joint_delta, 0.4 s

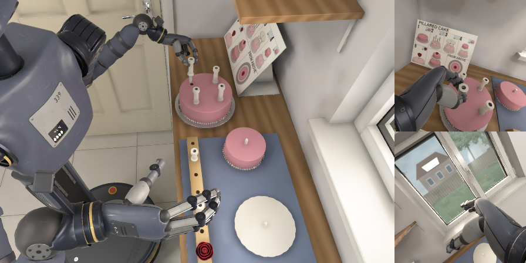R joints 44 39 -10 137 -133 67 -81, 492 -117 539, 37 91 -21, 92 -32 21, 96, tips 15 -12 123, 21 106 124, 4 106 125, -13 107 122, -28 104 102. L joints -31 12 69 129 67 -71 33, 289 507 207, 60 -42 -68, -57 -82 1, 13, tips 15 -32 124, 24 -62 126, 7 -59 125, -10 -42 56, -22 -41 51. Torso joints 821. Base. Camera 571 -314 980, -17 55 -82, 95 31 2

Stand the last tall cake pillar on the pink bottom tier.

Rt500500500 L505478488490494528461487t501486496i499507498m499506497r500500500l500500500
